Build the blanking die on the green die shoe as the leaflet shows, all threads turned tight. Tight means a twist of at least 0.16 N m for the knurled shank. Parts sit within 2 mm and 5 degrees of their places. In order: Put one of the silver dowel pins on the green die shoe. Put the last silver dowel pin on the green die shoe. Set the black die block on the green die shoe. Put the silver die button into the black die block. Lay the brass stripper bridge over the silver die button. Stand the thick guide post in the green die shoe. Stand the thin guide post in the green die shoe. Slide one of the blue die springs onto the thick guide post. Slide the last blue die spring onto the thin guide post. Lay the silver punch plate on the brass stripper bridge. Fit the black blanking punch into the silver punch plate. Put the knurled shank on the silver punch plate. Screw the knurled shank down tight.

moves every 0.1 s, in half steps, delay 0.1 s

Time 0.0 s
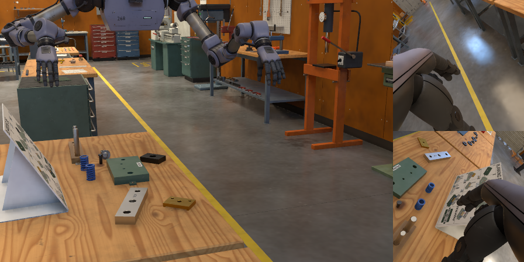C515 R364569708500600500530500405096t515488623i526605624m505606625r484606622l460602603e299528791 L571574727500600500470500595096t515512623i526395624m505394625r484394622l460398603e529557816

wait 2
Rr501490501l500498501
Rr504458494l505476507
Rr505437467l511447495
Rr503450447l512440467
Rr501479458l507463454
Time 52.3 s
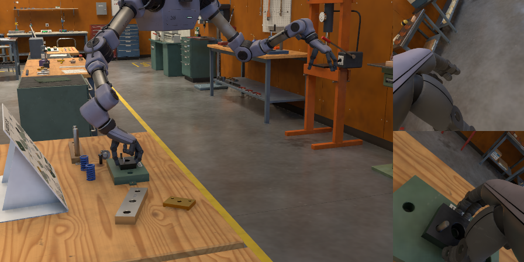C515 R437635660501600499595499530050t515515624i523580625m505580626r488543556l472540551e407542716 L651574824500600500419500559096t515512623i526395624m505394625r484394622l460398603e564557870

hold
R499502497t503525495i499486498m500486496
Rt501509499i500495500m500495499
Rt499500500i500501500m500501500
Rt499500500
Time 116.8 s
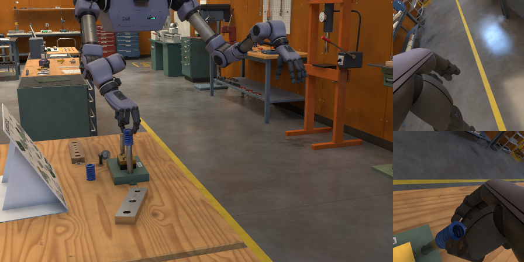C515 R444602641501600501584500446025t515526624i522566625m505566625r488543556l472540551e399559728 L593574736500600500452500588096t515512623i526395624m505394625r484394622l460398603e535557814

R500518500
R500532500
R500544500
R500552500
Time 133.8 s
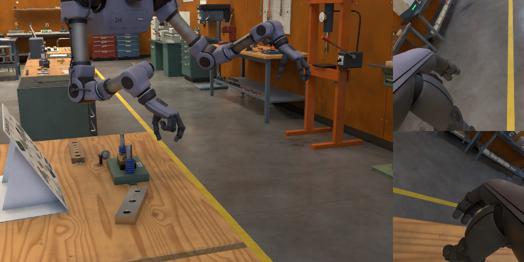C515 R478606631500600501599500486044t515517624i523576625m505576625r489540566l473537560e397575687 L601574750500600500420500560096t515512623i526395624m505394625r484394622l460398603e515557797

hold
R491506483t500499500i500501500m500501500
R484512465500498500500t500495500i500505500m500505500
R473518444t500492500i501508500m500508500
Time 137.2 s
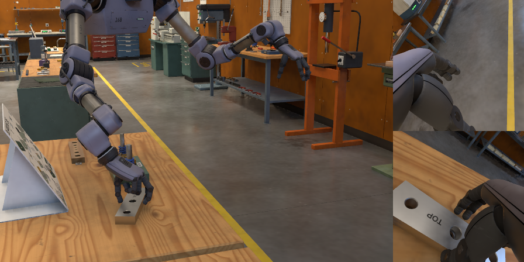C515 R453641580500600500600500494061t515510624i524585625m505586625r489540566l473538559e404555645 L602574749500600500420500560096t515512623i526395624m505394625r484394622l460398603e515557797

hold
hold
Rt500502500i500498500m500498500
Rt500505500i499495500m500495500
Ri499495500
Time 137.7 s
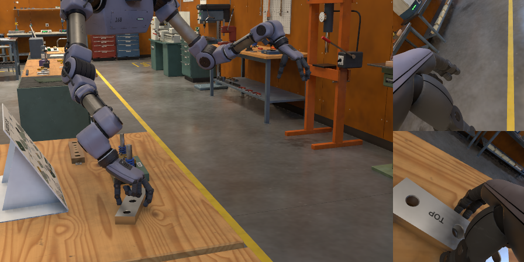C515 R454641580500600500600500494063t515508624i524586625m505586625r489540566l473538560e404554645 L601574749500600500420500560096t515512623i526395624m505394625r484394622l460398603e515557797

Rt500505500i499495500m500495500
Rt500504500i500495500m500495500
Rt500504500i500499500m500495500
Rt500506500i500497500m500498500r500500499
Rt501519497i499491499m500493498r500500497l500500498
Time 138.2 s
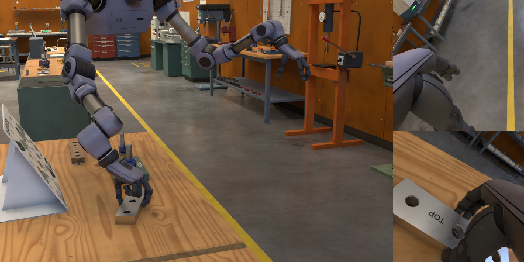C515 R454641580500600500600500494053t515513625i524581625m505580625r489540566l473538560e404554645 L601574749500600500420500560096t515512623i526395624m505394625r484394622l460398603e515557797

Rt502530494i499485498m500487497
Rt503532492i499484497m500485496r500500497l500500497
Rt503533492i499481497m500482496r500500497
R501490498r500500497l500500498
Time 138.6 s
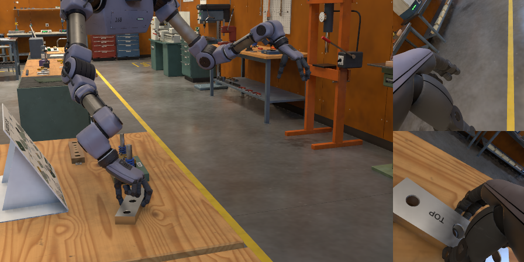C515 R454641581500600500600500494050t515515624i523580625m505580625r489540562l473538557e404554645 L601574749500600500420500560096t515512623i526395624m505394625r484394622l460398603e515557797

R501478498t503533491r500500497l500500498
R499466497r500500497l500500498
R501460494
R502468497r500501497l500501498
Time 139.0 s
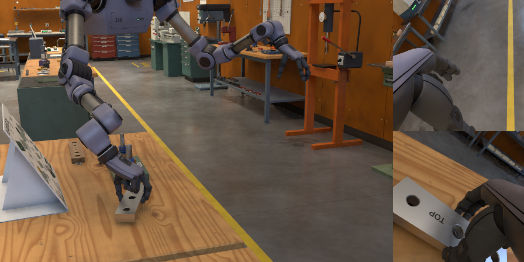C515 R453637581500600500600500494050t514514624i523579625m505579625r489540559l473538554e399556647 L601574750500600500420500560096t515512623i526395624m505394625r484394622l460398603e515557797

R503482499
hold
Rr500501499l500501498
R500494496
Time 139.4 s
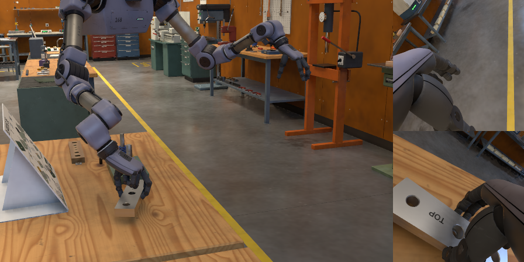C515 R453635581500600500600500494050t514515624i523579625m505579625r488542556l473539552e398557647 L601574750500600500420500560096t515512623i526395624m505394625r484394622l460398603e515557797

hold
R501486498
R501474498
R499454497
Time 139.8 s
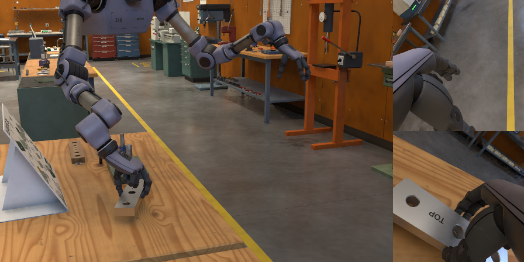C515 R454633581500600500600500495050t514515624i523579625m505579626r488542556l472539551e396557647 L601574750500600500420500560096t515512623i526395624m505394625r484394622l460398603e515557797

R499438497
R500422496
R501412498
R501408498500500500500
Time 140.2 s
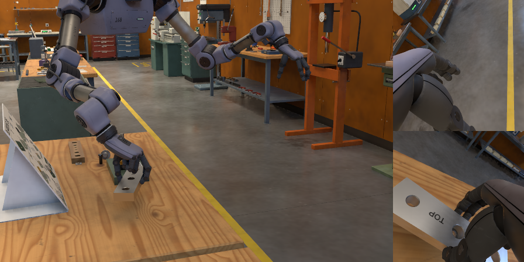C515 R454619580500600500600500494050t514515624i523579625m505579626r488542556l472539551e388557647 L601574750500600500420500560096t515512623i526395624m505394625r484394622l460398603e515557797

R501416498
R501430498
R501440498
R499460497
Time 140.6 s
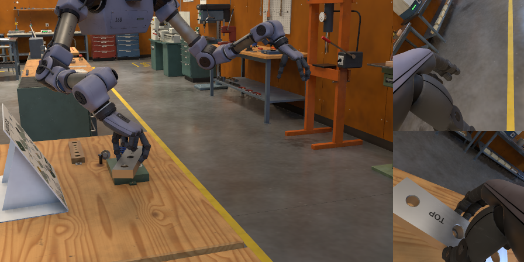C515 R454604581500600500600500494050t514515624i523579625m505579626r488542556l472539551e382554645 L601574750500600500420500560096t515512623i526395624m505394625r484394622l460398603e515557797

hold
hold
R500496500
Rt504534491m500483495r500501500l500501500
hold
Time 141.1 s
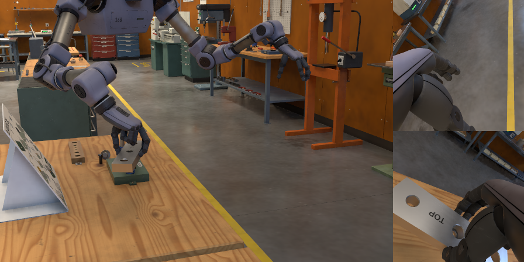C515 R454602581500600500600500494050t514515624i523579625m505579625r488542556l472540551e381553644 L601574750500600500420500560096t515512623i526395624m505394625r484394622l460398603e515557797

B497502500
B490507500
B480514500
B470522500
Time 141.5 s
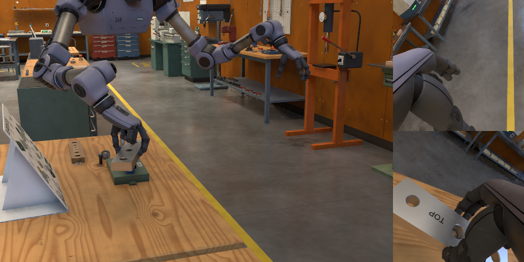C515 R452602584500600500600500494050t515515624i523579625m505579625r488543556l472540551e380553649 L600574753500600500420500560096t515512623i526395624m505394625r484394622l460398603e514557801

B461528501
B453534501
B447537501
B446539501
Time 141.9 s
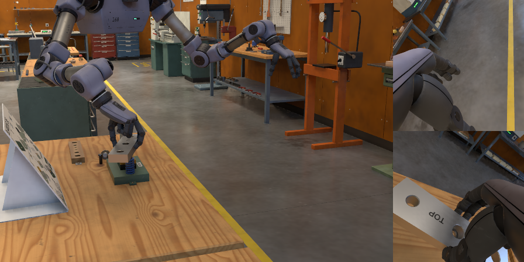C515 R445603607500600500600500495050t515515624i523579625m505579625r488543556l472540551e373553670 L593574776500600500420500559096t515512623i526395624m505394625r484394622l460398603e507557823

B446539501
B448537501
B451534501
B457530501
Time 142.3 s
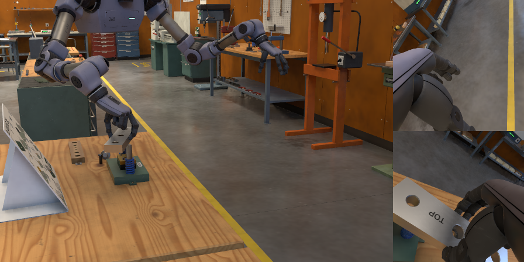C515 R438603632500600500600500495050t515515624i523579625m505579625r488543556l472540551e365553695 L585574802500600500419500559096t515512623i526395624m505394625r484394622l460398603e498557849

B465525501
B475518501
B485511500
hold
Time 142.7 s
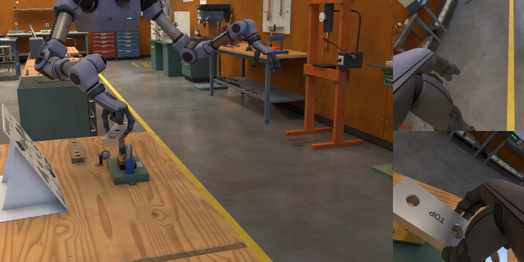C515 R434603646500600500600500495050t515514624i523579625m505579625r488543556l472540551e361553709 L580574816500600500419500559096t515512623i526395624m505394625r484394622l460398603e494557862

hold
hold
hold
hold
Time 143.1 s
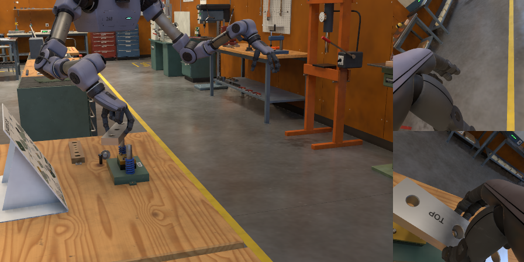C515 R434602645500600500600500495050t515514624i523579625m505579625r488543556l472540551e361553708 L580574815500600500419500559096t515512623i526395624m505394625r484394622l460398603e494557862

hold
R504492509500494500500
R507492520500486500500
R511490532498478499500
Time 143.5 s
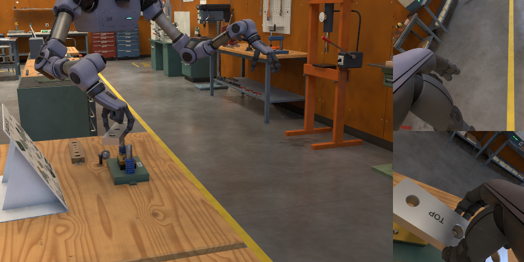C515 R434602648500600500600500499050t515514624i523579625m505579625r488543556l472540551e361553709 L580574815500600500419500559096t515512623i526395624m505394625r484394622l460398603e494557862

R511488539498474499500
R514488543498472499500
R514490543498472499500
R512500535498474499500
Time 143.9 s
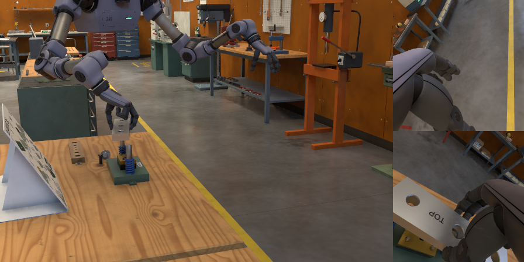C515 R437601656501600498598500519050t515515624i523579625m505579625r488543556l472540551e360555711 L580574816500600500419500559096t515512623i526395624m505394625r484394622l460398603e494557862

R508512526500478500500
R504518512500486500500
R502518504500492500500
R501512498
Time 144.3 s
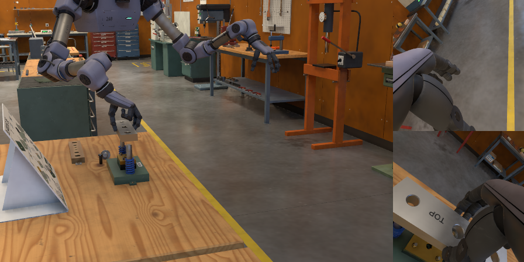C515 R438605660501600498595500530050t515514624i523579625m505579625r488543556l472540551e363557712 L580574816500600500419500559096t515512623i526395624m505394625r484394622l460398603e494557862

R501502498
hold
hold
hold
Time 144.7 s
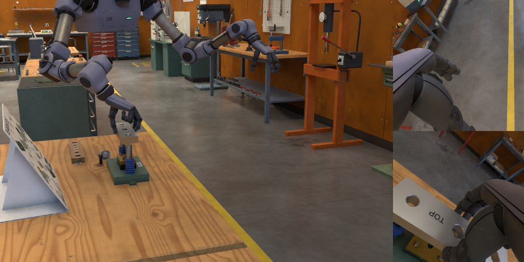C515 R438606660501600498595500530050t515514624i523579625m505579625r488543556l472540551e364557712 L580574815500600500419500559096t515512623i526395624m505394625r484394622l460398603e494557862

hold
R500494496
R501494494
hold
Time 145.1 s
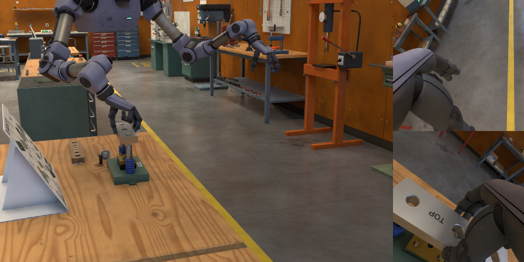C515 R438606659501600498595500530050t515514624i523579625m505579625r488543556l472540551e364557712 L580574816500600500419500559096t515512623i526395624m505394625r484394622l460398603e494557862

hold
hold
R499500502
R500506504500498500500
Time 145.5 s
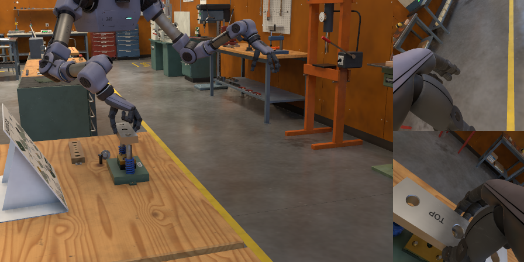C515 R438606659501600498595500530050t515515624i523579625m505579625r488543556l472540551e364557712 L580574815500600500419500559096t515512623i526395624m505394625r484394622l460398603e494557862

R500508504
R499506502
R499504497
R501506498
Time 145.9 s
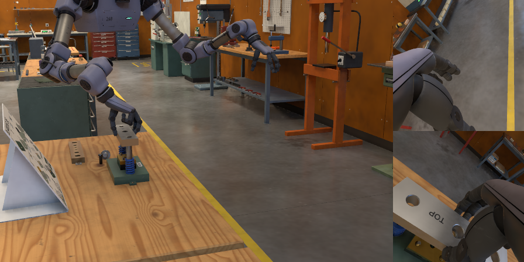C515 R437608660501600498595500531050t515514624i523579625m505579625r488543556l472540551e364557713 L580574815500600500419500559096t515512623i526395624m505394625r484394622l460398603e494557862

R503508499
R501512498
R499522497
R501534498
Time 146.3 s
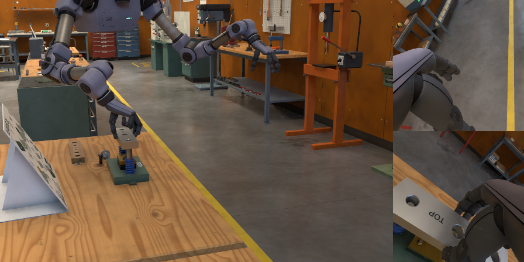C515 R438612660501600498595500531050t515514624i523579625m505579625r488543556l472540551e366558714 L580574815500600500419500559096t515512623i526395624m505394625r484394622l460398603e494557862

R500540500
R500538500
R501526498
R501512498
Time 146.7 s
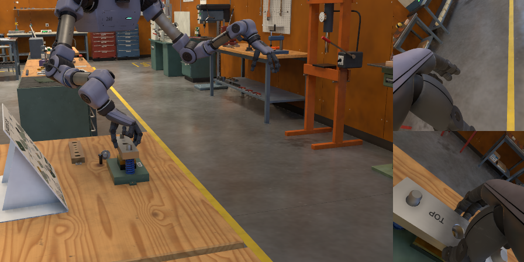C515 R437621660501600499595500531050t515514624i523579625m505579625r488543556l472540551e369560715 L580574816500600500419500559096t515512623i526395624m505394625r484394622l460398603e494557862

hold
hold
R501502498t503526495i499487498m500487496
Rt501509499i500495500m500495499
Rt499500500i500501500m500501500
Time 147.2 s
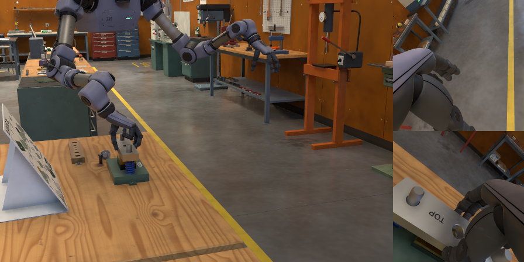C515 R438621660501600498595500531050t515514625i523579625m505579625r488543556l472540551e370560715 L580574815500600500419500559096t515512623i526395624m505394625r484394622l460398603e494557862

Rt499500500
R498500499t499500500i500501500m500501500
Rt500500499i500501500m500501500
Rt500498500i500503500m500503500
Rt500493500i501507500m500507500r500499503l500499502
Rt500492500i501508500m500508500r500499505l500499504
